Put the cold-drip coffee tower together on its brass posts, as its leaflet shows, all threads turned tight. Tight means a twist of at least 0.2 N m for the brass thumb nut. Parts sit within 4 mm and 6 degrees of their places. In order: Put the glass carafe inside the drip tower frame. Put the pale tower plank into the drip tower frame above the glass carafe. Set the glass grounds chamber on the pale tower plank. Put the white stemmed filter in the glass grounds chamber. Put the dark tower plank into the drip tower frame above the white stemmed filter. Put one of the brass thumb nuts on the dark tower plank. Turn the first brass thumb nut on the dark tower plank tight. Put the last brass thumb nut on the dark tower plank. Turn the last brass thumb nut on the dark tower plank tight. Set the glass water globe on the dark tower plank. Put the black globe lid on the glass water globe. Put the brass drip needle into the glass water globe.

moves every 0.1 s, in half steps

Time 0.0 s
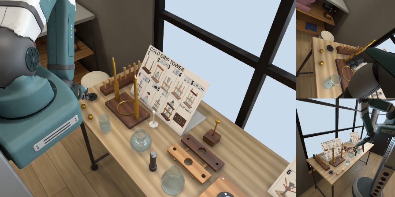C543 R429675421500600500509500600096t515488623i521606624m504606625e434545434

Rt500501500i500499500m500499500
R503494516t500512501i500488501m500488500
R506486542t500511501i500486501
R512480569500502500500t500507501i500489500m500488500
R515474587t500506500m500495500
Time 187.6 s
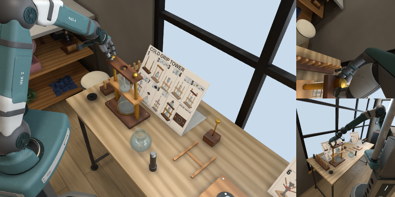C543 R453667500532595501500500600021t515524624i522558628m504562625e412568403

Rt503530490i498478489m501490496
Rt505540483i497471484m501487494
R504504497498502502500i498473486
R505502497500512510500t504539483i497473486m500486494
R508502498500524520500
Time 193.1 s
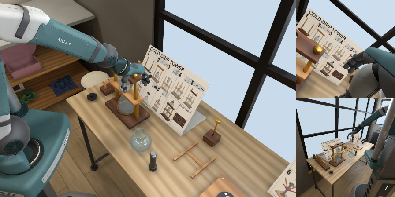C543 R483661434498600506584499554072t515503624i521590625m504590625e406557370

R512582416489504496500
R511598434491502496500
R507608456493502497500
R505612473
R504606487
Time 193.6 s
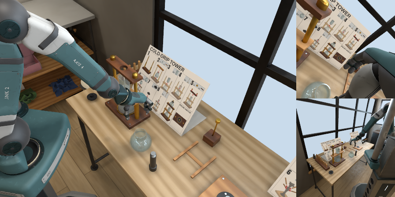C543 R485684422500600500585500553072t515503624i521590625m504590625e419560376

R503594493
R502574498
R500554498
R500530500
R500510500
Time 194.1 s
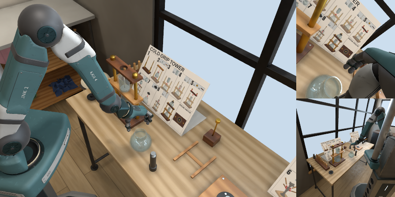C543 R485702422500600500585500553072t515503624i521590625m504590625e433568385

hold
hold
R506516499
R512532500500502500500
R512552500
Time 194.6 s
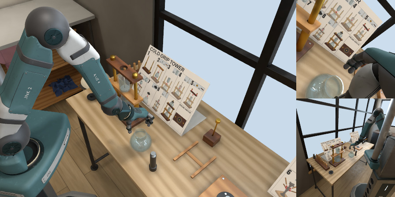C543 R487706422500600500585500552072t515503624i521590625m504590625e436570386

R508560500
R504556499
R502544498
R500524498
hold
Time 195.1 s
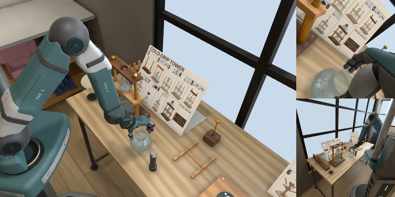C543 R487717421500600500586500552072t515503624i521590625m504590625e446579392

R500500500
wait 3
Rt501506500i500494500m500495500
hold
Rt500506500i500495500m500495500
Rt500505500i500495500m500495500
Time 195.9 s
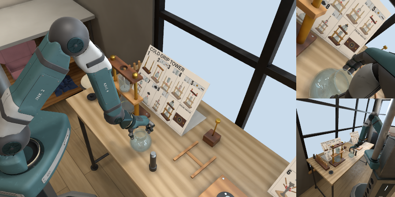C543 R487717421500600500586500552062t515508624i521585625m504585625e446579392

Rt500505500i500495500m500495500
Rt500505500i500495500m500495500
Rt500504500i500495500m500495500
Rt500499500i500495500m500495500
Rt499500500i500499500m500501500
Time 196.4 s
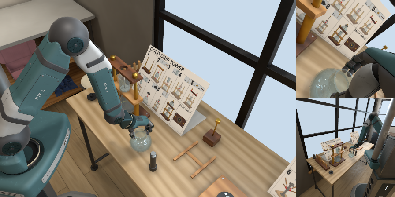C543 R487717421500600500586500552051t515513624i521579625m504579625e446579392

Rt500507500i500497500m501500500
Rt501515499i500494500m500498500
Rt501517498i500491499m500495499
R500488500
R500470500t501516498i499488498m500493499
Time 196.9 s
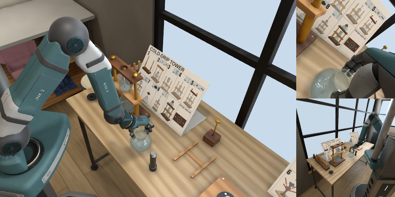C543 R487717421500600500586500552049t515515624i521578626m504579625e445579392

R500446500
R500424500
R500406500
R500394500
R500386500
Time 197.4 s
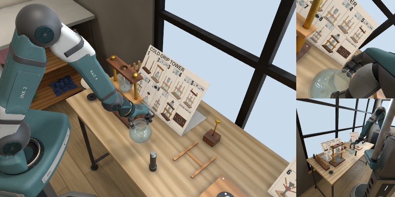C543 R487697422500600500586500552048t515515625i521578625m504578625e430566383

R500384500
R500384500
R500386500
R500386500
R500386500
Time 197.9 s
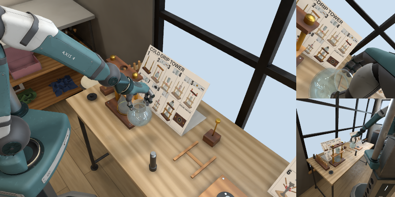C543 R487668421500600500586500552048t515515625i521578625m504578625e408557369

R501384506
R499386516500496500500
R496392531500492500500
R493400548500488500500
R491412567500486502500
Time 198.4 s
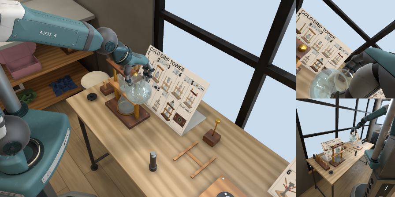C543 R486640427500600500583500556048t515515625i521578625m504578625e396555362

R489426586500482502500
R485444599500480500500
R479458606500478500500
R471466608500478500500
R464470607502478500500
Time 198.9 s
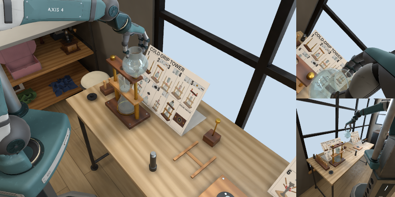C543 R483626451500600499572501570048t515515625i521578625m504578625e402556368

R457474609502478500500
R450478606502478500500
R446492599502480500500
R448514588502482500500
R459540569500486500500
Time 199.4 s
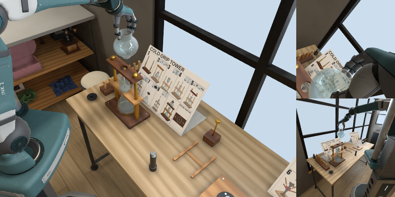C543 R472623475500600500558500582048t515515625i521578625m504578625e407558378

R471562549500490500500
R483566528
R490554512502498500500
R495536503
R498518498
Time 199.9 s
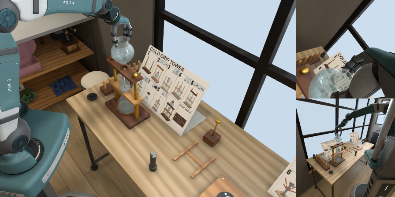C543 R468637482500600500554500584048t515515625i521578625m504578625e410560384

R500506498
R500500498
hold
hold
R498506500t500517497
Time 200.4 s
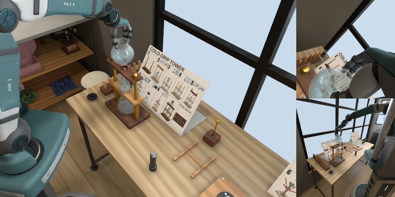C543 R468638482500600500554500584048t515515625i521578625m504578625e410560384

R498516498
R500522498
R500524498
R500520500
R500518500
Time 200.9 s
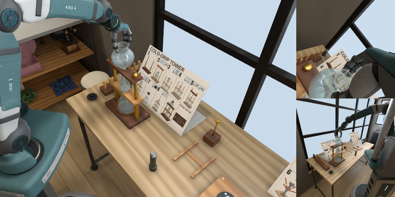C543 R468643482500600500554500584048t515515624i521578625m504578626e411560386

R500518498
R500520498
R500516498
R500510500
R500504500
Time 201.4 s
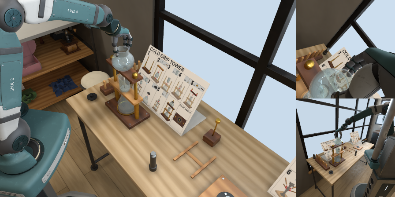C543 R468648482500600500554500584048t515515624i521578625m504578626e412561387

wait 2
Rt500508499i500494499m500497499
R500496500t500501500i500500501m500499500
Rt500498500i500502500m500502500
Rt500496500i500504500m500504500
Rt500491500i500510500m500511500
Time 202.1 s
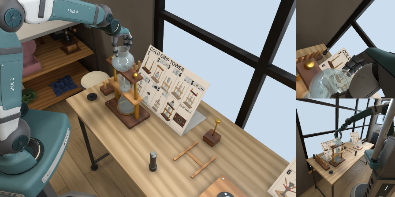C543 R467648482500600500554500584053t515512624i521580626m504580626e412561387

Rt500488500i500511500m500511500
Rt500493500
Rm500502500
R500498498t500501500
R500482498
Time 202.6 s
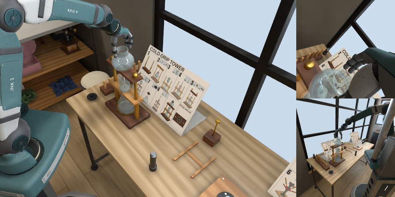C543 R468647482500600500554500584073t515503624i521591626m504590626e411561387

R500462500
R498440502
R493430504500498500500
R485438509500496500500
R478456515500494500500
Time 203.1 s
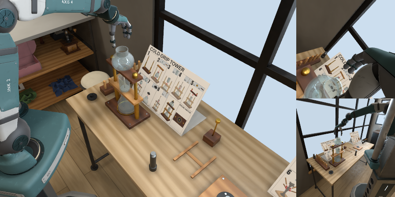C543 R466634483500600500553500585072t515503625i521591626m504590626e409560384

R470484522500492500500
R463508528500492500500
R453534532500490500500
R446554535500488500500
R436570539500486500500
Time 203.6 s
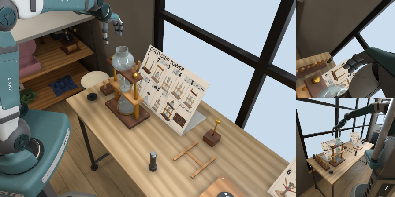C543 R456637490500600500545500589072t515503625i521591626m504590626e408560387

R431580540500484500500
R426584539500484500500
R424586538500484500500
R422584536500484500500
R421584534500484500500
